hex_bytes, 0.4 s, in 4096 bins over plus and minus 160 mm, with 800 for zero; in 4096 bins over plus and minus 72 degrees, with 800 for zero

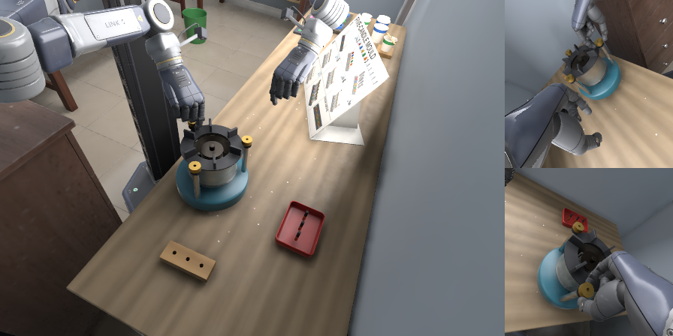R -106 480 536, -1 100 0, 62 0 -78, 13, tips 15 28 124, 15 67 126, 7 45 62, -10 42 56, -22 42 51. L 125 458 637, 0 100 0, 66 0 75, 21, tips 15 -22 125, 15 -72 125, 7 -43 74, -10 -40 66, -21 -39 60. Base. Camera 649, 8 77 63, 100 -10 0

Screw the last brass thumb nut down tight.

7FD7F9806803801452CC78017D88007FD83E8038007F98558068008268017E0830800800800800800800C7A800800800800800800800800800800800800800800800800800800
